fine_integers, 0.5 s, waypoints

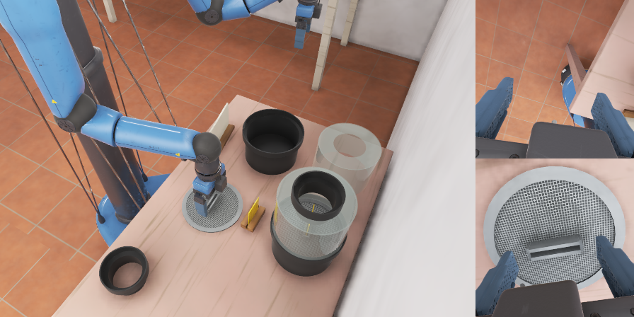R 369 -167 839, 0 0 -100, -14 -99 0, 93. L 477 418 1038, 0 0 -100, 0 -100 0, 94. Base. Camera 634 -689 1728, -21 60 -77, 94 33 0
36903,-16707,83866,-31327,2208,-3,9338,47734,41761,103831,-31410,0,-20,9400,0,0,0

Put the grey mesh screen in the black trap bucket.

36988,-16728,81715,-31322,2210,-30,5338,47755,41760,103824,-31409,0,-19,9400,-8,-2,1
